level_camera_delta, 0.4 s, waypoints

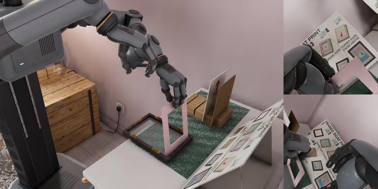R -4 299 617, 12 99 0, 99 -12 -11, 40, tips 17 19 124, 26 75 125, 6 75 125, -15 76 121. L 123 465 690, 20 96 -19, -65 28 71, 1, tips 17 -36 123, 24 -54 125, 6 -53 125, -14 -42 56. Base. Camera 666, 1 53 85, 100 -2 0

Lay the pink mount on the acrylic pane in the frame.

R500500500500500500501t500500500i500500500m500500500r500500500 L474508521494500494520t500512500i501488500m500486500r500501505
